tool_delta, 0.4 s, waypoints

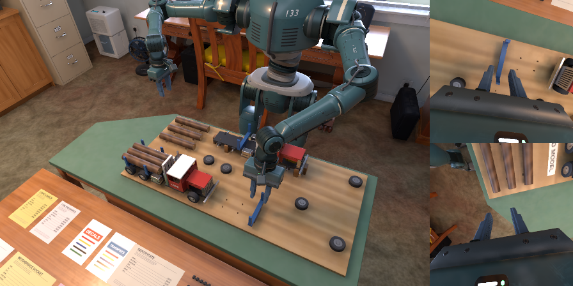R -250 658 1014, 0 100 0, -49 0 -87, 40. L 93 743 521, -11 98 -19, -88 0 48, 32. Base. Camera 845, -4 69 72, 100 6 0

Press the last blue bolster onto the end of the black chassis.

R500500500 L499501525500500500500
